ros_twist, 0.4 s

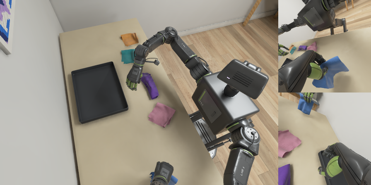R 430 -291 949, -1 1 -100, 71 71 0, 41, tips 15 19 124, 21 75 125, 4 75 125, -12 76 122, -28 78 109. L 471 238 934, 3 2 -100, 74 67 3, 0, tips 16 -46 121, 21 -60 125, 4 -60 124, -12 -57 122, -28 -59 109. Base. Camera 618 275 1835, -18 -49 -85, -94 33 0

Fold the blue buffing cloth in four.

right_twist: {linear: {x: 0.000, y: 0.000, z: 0.000}, angular: {x: 0.00, y: 0.00, z: 0.00}}
right_gripper: {position: 0.041}
right_thumb: {thumb_x: 0.000, thumb_y: 0.000, thumb_z: 0.000}
right_index: {index_x: 0.000, index_y: 0.000, index_z: 0.000}
right_middle: {middle_x: 0.000, middle_y: 0.000, middle_z: 0.000}
right_ring: {ring_x: 0.000, ring_y: 0.000, ring_z: 0.000}
right_little: {little_x: 0.000, little_y: 0.000, little_z: 0.000}
left_twist: {linear: {x: -0.015, y: -0.013, z: -0.012}, angular: {x: 0.02, y: -0.02, z: 0.02}}
left_gripper: {position: 0.000}
left_thumb: {thumb_x: 0.000, thumb_y: 0.000, thumb_z: 0.000}
left_index: {index_x: 0.000, index_y: 0.000, index_z: 0.000}
left_middle: {middle_x: 0.000, middle_y: 0.000, middle_z: 0.000}
left_ring: {ring_x: 0.000, ring_y: 0.000, ring_z: 0.000}
left_little: {little_x: 0.000, little_y: 0.000, little_z: 0.000}
cmd_vel: {linear: {x: 0.000, y: 0.000}, angular: {z: 0.000}}
